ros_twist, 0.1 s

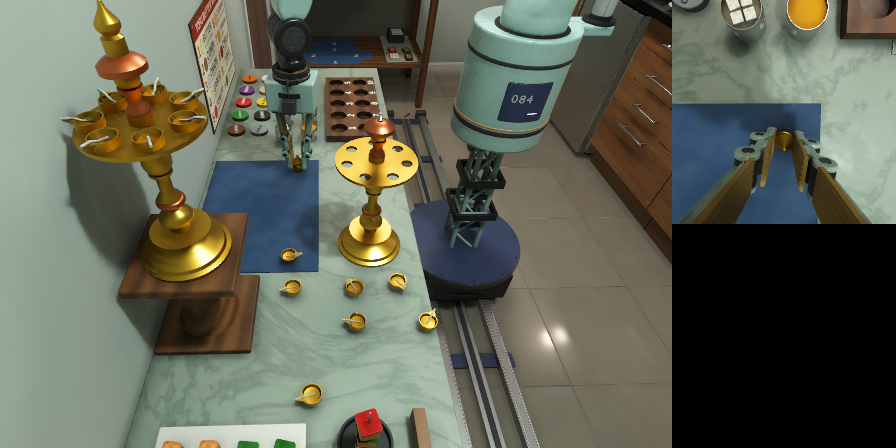R 244 -642 44, 0 0 -100, 14 99 0, 25. Camera 1197 -565 726, -71 2 -70, 3 100 1

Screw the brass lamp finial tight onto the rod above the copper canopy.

twist: {linear: {x: 0.009, y: 0.004, z: 0.078}, angular: {x: 0.00, y: 0.00, z: 0.00}}
gripper: {position: 0.000}
